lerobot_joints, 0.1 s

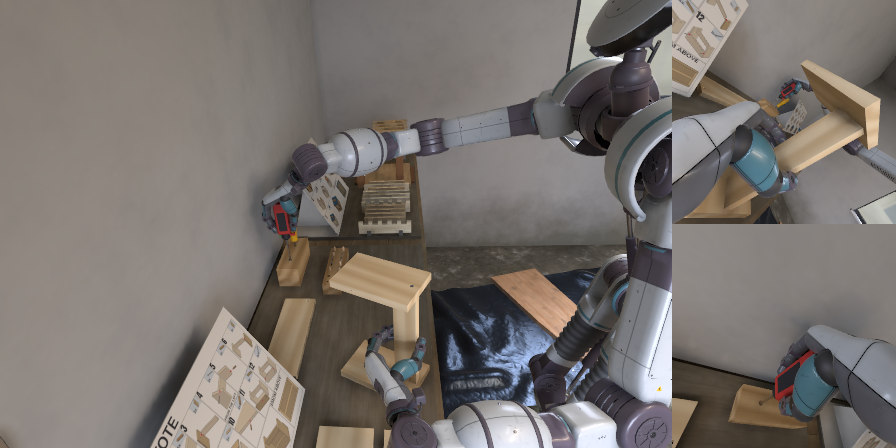R joints 82 31 -68 77 38 -76 59, 902 -177 1032, 1 -1 -100, 96 -27 1, 35, tips 9 28 151, 31 79 154, 8 88 155. L joints 18 19 17 91 107 -95 11, 526 253 985, -45 -89 -1, -89 45 -1, 48, tips 22 -24 153, 30 -93 155, 6 -93 155. Torso joints 544. Base. Camera 531 980 1704, 15 -86 -49, -99 -12 -9
{"right_j1.pos": 81.6, "right_j2.pos": 30.9, "right_j3.pos": -67.9, "right_j4.pos": 76.6, "right_j5.pos": 38.2, "right_j6.pos": -76.0, "right_j7.pos": 59.2, "right_grip.pos": 30, "right_thumb_x.pos": 8.8, "right_thumb_y.pos": 27.7, "right_thumb_z.pos": 151.4, "right_index_x.pos": 31.0, "right_index_y.pos": 78.8, "right_index_z.pos": 153.6, "right_middle_x.pos": 7.7, "right_middle_y.pos": 87.8, "right_middle_z.pos": 155.1, "left_j1.pos": 17.9, "left_j2.pos": 18.6, "left_j3.pos": 16.5, "left_j4.pos": 91.0, "left_j5.pos": 107.1, "left_j6.pos": -95.3, "left_j7.pos": 10.7, "left_grip.pos": 41, "left_thumb_x.pos": 22.2, "left_thumb_y.pos": -24.1, "left_thumb_z.pos": 153.1, "left_index_x.pos": 29.8, "left_index_y.pos": -92.6, "left_index_z.pos": 154.7, "left_middle_x.pos": 6.3, "left_middle_y.pos": -93.0, "left_middle_z.pos": 154.6, "t1.pos": 544.4, "forward.pos": 0.0, "left.pos": 0.0, "turn_left.pos": 0.0}

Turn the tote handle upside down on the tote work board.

{"right_j1.pos": 81.1, "right_j2.pos": 30.8, "right_j3.pos": -68.0, "right_j4.pos": 76.3, "right_j5.pos": 37.9, "right_j6.pos": -75.6, "right_j7.pos": 59.3, "right_grip.pos": 17, "right_thumb_x.pos": 17.7, "right_thumb_y.pos": 67.9, "right_thumb_z.pos": 139.2, "right_index_x.pos": 29.7, "right_index_y.pos": 56.7, "right_index_z.pos": 144.8, "right_middle_x.pos": 6.8, "right_middle_y.pos": 70.6, "right_middle_z.pos": 149.4, "left_j1.pos": 17.8, "left_j2.pos": 18.6, "left_j3.pos": 16.6, "left_j4.pos": 91.0, "left_j5.pos": 107.1, "left_j6.pos": -95.3, "left_j7.pos": 10.8, "left_grip.pos": 28, "left_thumb_x.pos": 26.8, "left_thumb_y.pos": -65.2, "left_thumb_z.pos": 140.1, "left_index_x.pos": 29.5, "left_index_y.pos": -64.8, "left_index_z.pos": 146.8, "left_middle_x.pos": 6.9, "left_middle_y.pos": -77.2, "left_middle_z.pos": 149.9, "t1.pos": 544.6, "forward.pos": 0.0, "left.pos": 0.0, "turn_left.pos": 0.0}
